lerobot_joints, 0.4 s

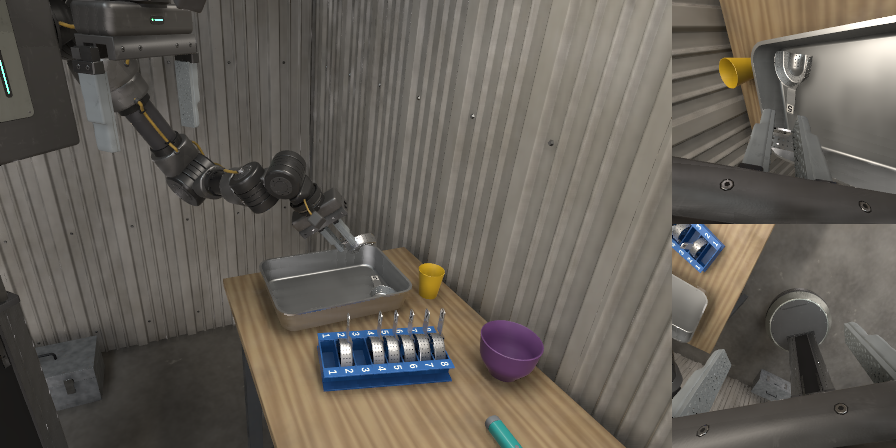R joints 130 -2 -105 93 -70 39 -173, 457 19 495, 0 0 -100, 0 -100 0, 110. L joints 8 29 -15 109 27 -87 -77, 536 443 164, 49 38 -78, -76 -24 -60, 19. Torso joints 936. Camera 816 -342 616, -32 84 -44, 92 38 4
{"right_j1.pos": 129.7, "right_j2.pos": -2.5, "right_j3.pos": -104.9, "right_j4.pos": 93.5, "right_j5.pos": -70.4, "right_j6.pos": 38.6, "right_j7.pos": -172.5, "right_grip.pos": 100, "left_j1.pos": 8.4, "left_j2.pos": 28.8, "left_j3.pos": -15.2, "left_j4.pos": 109.4, "left_j5.pos": 26.9, "left_j6.pos": -86.7, "left_j7.pos": -76.6, "left_grip.pos": 17, "t1.pos": 936.2}

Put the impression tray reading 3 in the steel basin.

{"right_j1.pos": 129.7, "right_j2.pos": -2.6, "right_j3.pos": -104.9, "right_j4.pos": 93.4, "right_j5.pos": -70.4, "right_j6.pos": 38.5, "right_j7.pos": -172.5, "right_grip.pos": 100, "left_j1.pos": -2.4, "left_j2.pos": 27.4, "left_j3.pos": 2.4, "left_j4.pos": 107.8, "left_j5.pos": -0.4, "left_j6.pos": -78.5, "left_j7.pos": -112.1, "left_grip.pos": 0, "t1.pos": 936.3}
